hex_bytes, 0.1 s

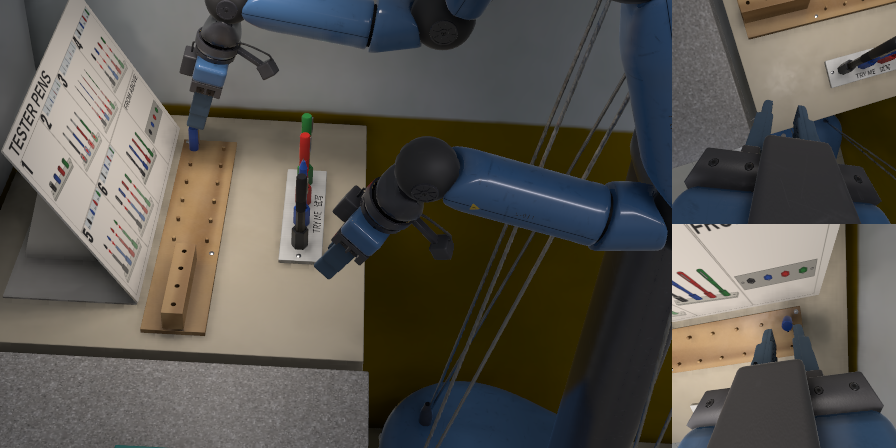R -179 1002 1405, -25 97 1, 3 0 100, 25. L 40 939 1007, -44 87 23, 46 0 89, 30. Base. Camera 1943, 3 66 75, 100 -5 0

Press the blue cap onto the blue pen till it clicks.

81880D825800800800BC7800800800800800800AF8800800800
